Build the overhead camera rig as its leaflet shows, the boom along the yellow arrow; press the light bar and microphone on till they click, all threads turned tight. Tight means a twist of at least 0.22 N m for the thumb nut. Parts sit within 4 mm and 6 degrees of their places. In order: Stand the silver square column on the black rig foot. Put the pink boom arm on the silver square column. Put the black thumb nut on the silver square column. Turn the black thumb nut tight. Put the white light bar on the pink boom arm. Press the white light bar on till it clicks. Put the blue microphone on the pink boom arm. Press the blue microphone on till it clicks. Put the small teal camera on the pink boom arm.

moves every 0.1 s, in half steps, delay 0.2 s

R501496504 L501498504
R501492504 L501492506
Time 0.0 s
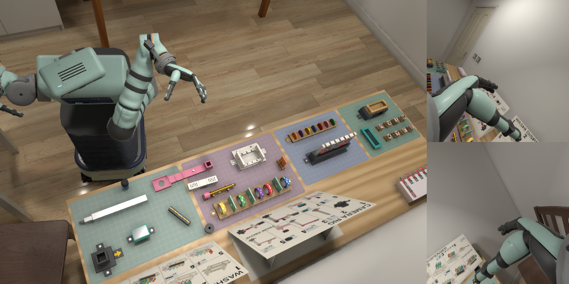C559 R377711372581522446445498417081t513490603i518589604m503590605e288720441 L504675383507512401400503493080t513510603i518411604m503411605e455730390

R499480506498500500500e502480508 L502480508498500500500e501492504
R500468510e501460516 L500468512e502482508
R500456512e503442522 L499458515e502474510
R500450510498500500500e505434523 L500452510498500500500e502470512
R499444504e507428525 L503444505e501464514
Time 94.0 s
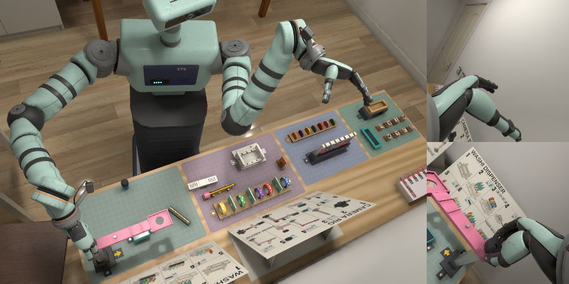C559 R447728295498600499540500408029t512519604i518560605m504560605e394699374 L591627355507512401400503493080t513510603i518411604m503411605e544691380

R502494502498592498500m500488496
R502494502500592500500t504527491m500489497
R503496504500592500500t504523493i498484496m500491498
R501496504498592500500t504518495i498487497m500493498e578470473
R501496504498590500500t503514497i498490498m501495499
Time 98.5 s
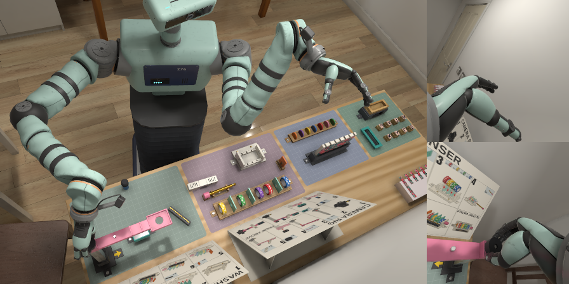C559 R447728294499600499463499407028t512519604i519559605m504560605e403693370 L591627355507513401400503493080t513510603i518411604m503411605e544691380

R501496504500592500500t503516496i498490497m500493498
R501496504498592500500t503513497i499491498m500494498
R501496504498590500500t502512497i499492498m500495498
R503494505500566500500t502514497i499491498m501494498
R504494507500530502500t502518496i499489497m501493498
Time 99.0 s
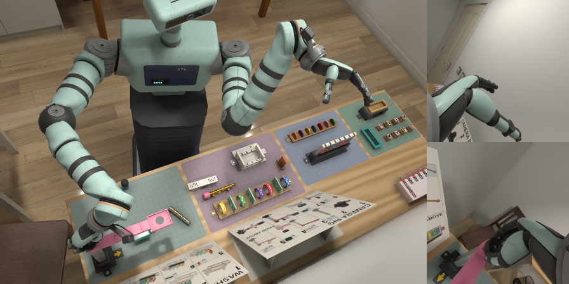C559 R447728294499600499405499469029t512518604i518559605m503560605e427687365 L592627355507513401400503493080t513510603i518411604m503411605e544691380

Rt503522494i499486496m501492497
Rm500491497
Rt503520494
R501496506500494500500t501510498i499493499m500496499
R501496504500486500500t500499500i500501500m501500500
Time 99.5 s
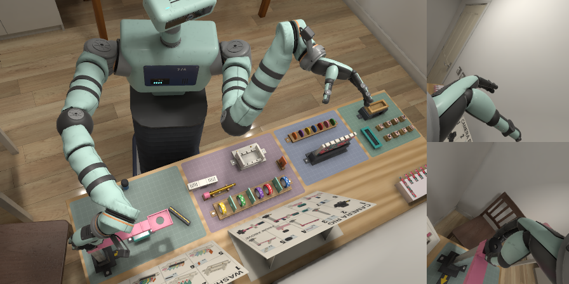C559 R447728294498600499402498481028t512519604i518559605m503560605e433687365 L591627355507513401400503493080t513510603i518411604m503411605e543691380

R499496504500462500500m501501500
R499498506502428500500t499498500i500501500m500502500
R499496504502408500500t499498500i500502500m500502500
R499496504502404500500t499497500i500502500m500503500
R501498504502404500500t500497500i500503500m500503500
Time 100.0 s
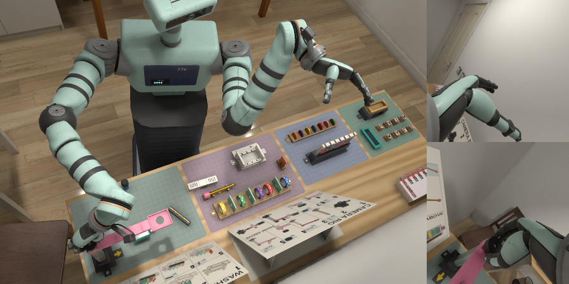C559 R447728294498600499422498437034t512516604i518563606m503562606e416688367 L592627356507512401400503493080t513510603i518411604m503411605e544691380

R500498502502404500500
R500496502502402500500m500502500
R498496502502402500500
R498498502502404498500
R500498502502404498500m500500499
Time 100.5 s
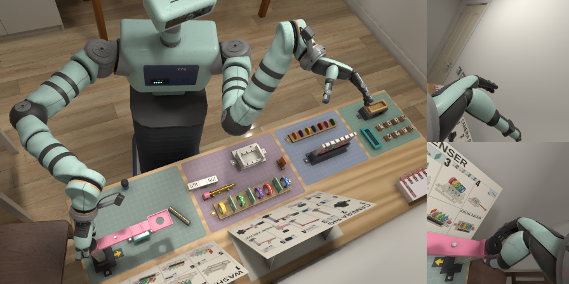C559 R447728295497600499504500400040t512514604i518565606m504566606e397696373 L591627355507513401400503493080t513510603i518411604m503411605e544691380

R500496500502402500500
R500498500502404500500
R502498502502430498500
R503498504500468498500
hold
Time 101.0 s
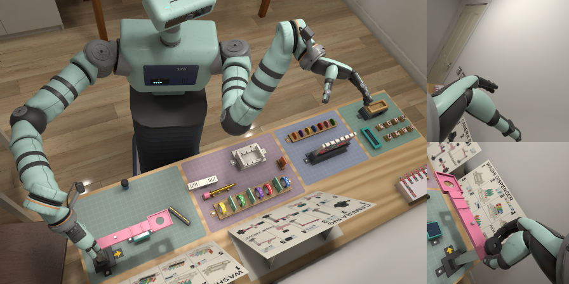C559 R447728294498600499577501436040t512513604i518565606m504566605e398702372 L591627355507513401400503493080t513510603i518411604m503411605e544691380

hold
Ri500499499
R500496502500506500500t500505500i500494499m500496500
R500498502500514500500i500495500
R501498504500526500500i500496500m500496500
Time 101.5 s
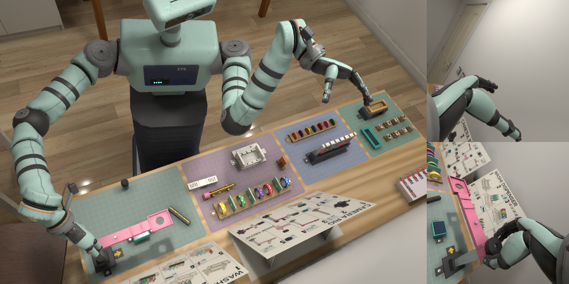C559 R447728294499600499578500438038t512514604i518564605m504565605e398703372 L591627355507512401400503493080t513510603i518411604m503411605e544691380

R501496504500540500500t500504500i500502500m500496500
R501496504500564500500t501499500m500496500
R501496504498582500500t502511498i499492499m500497499
R503496504498588500500t503524493i499482496m500494498
R503496504498590498500t504534487i499477493m500490497
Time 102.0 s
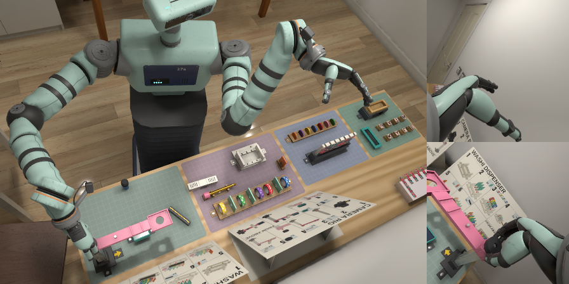C559 R447728295498600499540500408031t512517604i518562605m504561605e394699374 L591627355507512401400503493080t513510603i518411604m503411605e544691380

R502494502498592498500m500490497
R502494502498592500500t506532487i499476492m500489496
R503494504498592500500t506530489i499478493
R503494504498592500500t506527490i499480494m501490497e580470473
R503494504500592500500t505523493i499483496m501493498
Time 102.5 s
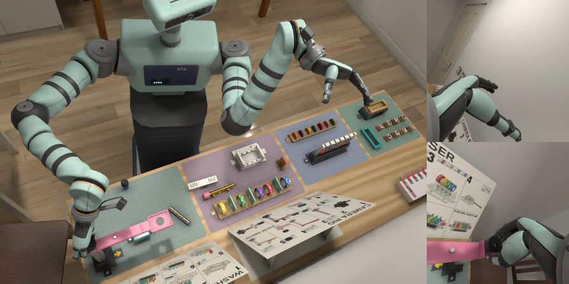C559 R447728294499600499456499410028t511520604i518560605m503560605e404692370 L591627355507513401400503493080t513510603i518411604m503411605e544691380

R501494504500592502500t504519495i499486497m500495499
R501494504498592502500t504516496i499488497m500496499
R503494504498584500500t503513497i499490498m500496499
R503494505500552500500t503510498i499491498m500497499
R502494508500518502500t503512498
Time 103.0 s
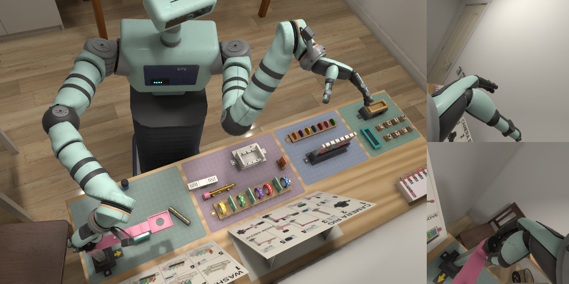C559 R447728294499600499404499474029t512519604i518561606m504560605e429687365 L592627355507513401400503493080t513510603i518411604m503411605e544691380

R499494506t504514497i499490498m500496499
hold
Rt504516496i499488497m500495499
Rt502513497i499491498m500496499
R501496506500492500500t501504499i500497499m500499499
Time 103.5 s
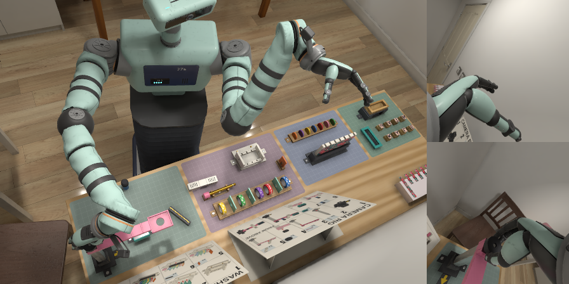C559 R447728294498600499402498481029t512519604i518561606m503560605e433687365 L591627355507513401400503493080t513510603i518411604m503411605e543691380

R499496506500478500500t500499500i500501500m500501500
R497496505500448500500t500498500i500501500m500502500
R499498504502418500500t499498500i500502500m500502500
R499496504502406500500t499498500i500502500m500503500
R498496502502402500500t499496500i500504500m500504500
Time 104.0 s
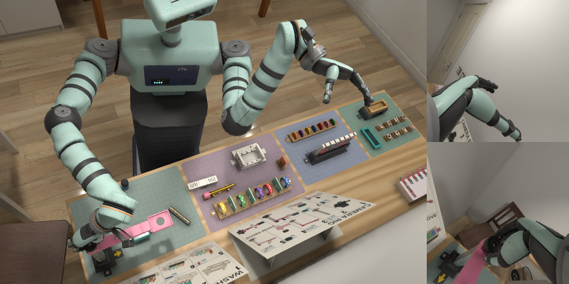C559 R447728294498600499416498446033t513517605i518563606m503562605e420687366 L592627355507512401400503493080t513510603i518411604m503411605e543691380

R500498502502402500500i500503500
R500498502502404500500t500497500i500501500
R500496502502404500500t501499500
R501496504502402500500
R499498504502402498500
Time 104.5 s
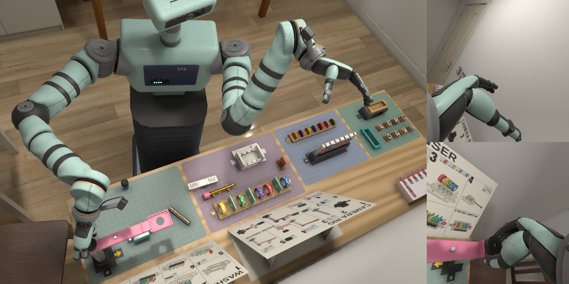C559 R447728294497600500492500400041t512513605i518566606m503565605e399694372 L591627355507513401400503493080t513510603i518411604m503411605e544691380

R498498502502404498500i500499500
R498498500502404500500
R500498500502410500500
R502496502500442498500
hold
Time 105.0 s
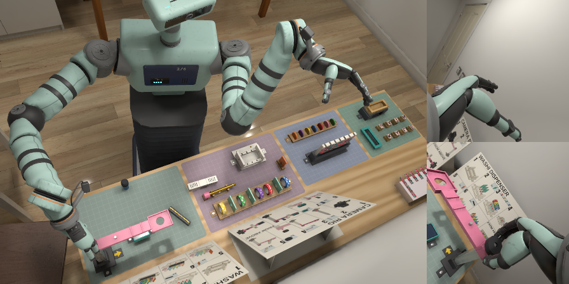C559 R446728294498600499573501432040t513513605i518565606m503566605e397702372 L591627355507513401400503493080t513510603i518411604m503411605e544691380

hold
hold
R501498504500506500500t500503500i500496500m500497500
R503498504500514500500t500505500i500494500m500495500
R502498502500526500500t500505500i500494500m500495500
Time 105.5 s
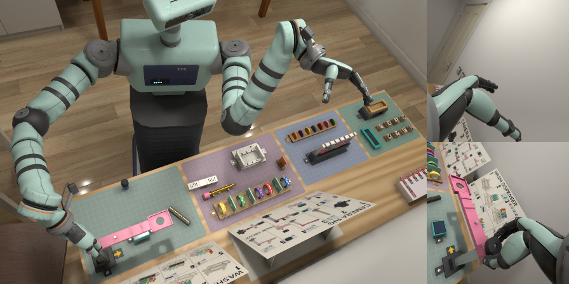C559 R447728295499600499578500438039t513513605i518565606m503565605e398702372 L591627356507512401400503493080t513510603i518411604m503411605e544691380

R500496502500542500500t500505500i500495500m500495500
R501496504500564500500t501505499i500495499m500498500
R501496504498582500500t503518495i499487496m500495498
R501496504498588500500t504530489i499481493m500490496
R501496504498590498500m500489496
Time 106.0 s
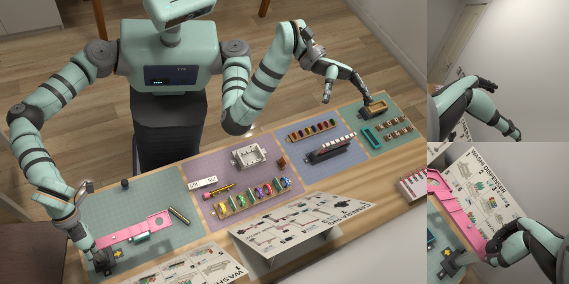C559 R447728294498600499539500408029t512518604i518558605m503561605e394698374 L591627355507512401400503493080t513510603i518411604m503411605e544691380

R503494504498592498500t504529490i499481494m501488496
R500494502498592498500t505527491i499482494e554470476
R501494504498592500500t507524492i499484495
R499494506500592500500t510520494i499487496m499491497
R497496507500594500500t512515497i499491498m499492498
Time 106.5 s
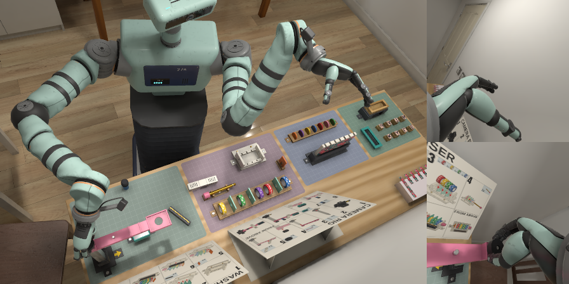C559 R447728294499600499456499410027t506520604i518557605m505562605e405691370 L592627355508513401400503493080t513510603i518411604m503411605e544691380

R498494509498594500500t512511498i498493498m499492498
R496494511498594500500t507507499i498495499m499492498
R495494515500586500500t498503499m499492498
R494492522500554500500
Rt497499500i498501500
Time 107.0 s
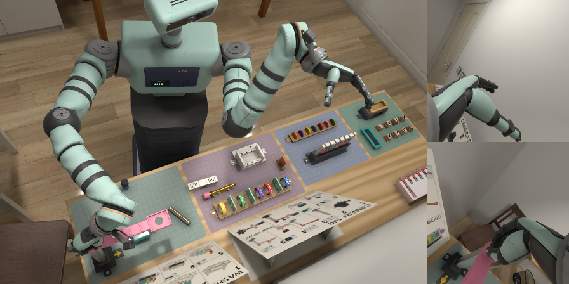C559 R448729292499600499404498473017t517528603i519551604m505565606e430687365 L592628354508513401400503493080t513510603i518411604m503411605e543691380

R493492526500506500500
Rt499499500
R495492526m498493499
Ri499502500m499494499
R495490526505500497500i500501500m499498500
R493490524507494494500t501500500m500500499
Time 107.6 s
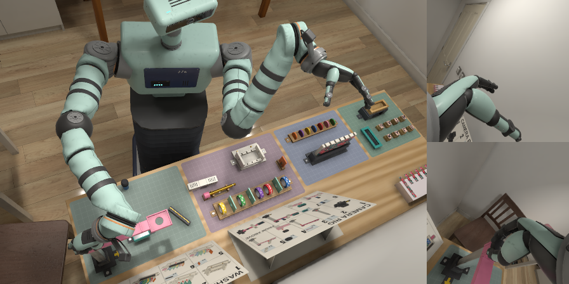C559 R448729292498600498402498481019t514526603i519550604m505565606e432687365 L592628354507513401400503493080t513510603i518411604m503411605e543690380

R493490524505486497500t500499500i499501500m499500500
R492490522502472500500t500498500i499501499m499500499
R492492518502446498500t500497500i498501499m500500499
R491494516502424498500t499492501i499505500m500503499
R493494514502414498500t499491501i497510500m499504499
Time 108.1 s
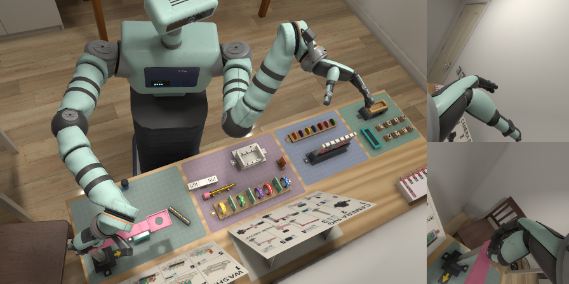C559 R448728293500600500408500462025t514525603i522555605m505569606e423686366 L592628355507513401400503493080t513510603i518411604m503411605e543690380

R493496508502410498500t499491501i496510500m498503500
R496498503502408498500t499494501i493508500m498499500
R500500500502408498500i496503500m499496500
R502498500502408498500i499499500m500495500e446526524
R502496502500414498500m500496500
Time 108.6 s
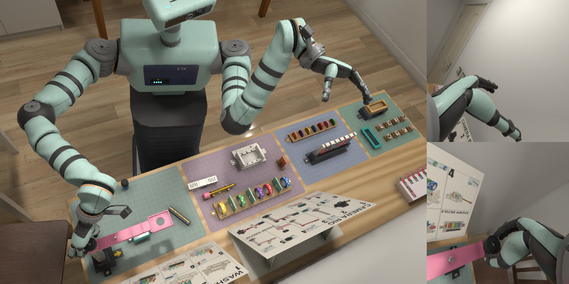C559 R447728295500600501466501406043t513514604i518568605m504571605e401693371 L591627356507512401400503493080t513510603i518411604m503411605e543691380

R501496504500446498500
R499496504500480498500
Rm500499500
hold
hold
